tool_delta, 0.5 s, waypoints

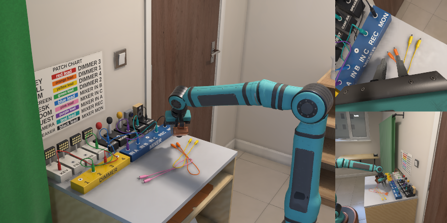R 53 852 1660, -6 92 40, 99 0 14, 26. Camera 949, 1 41 91, 100 -2 0

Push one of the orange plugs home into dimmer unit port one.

R497495525521511459500
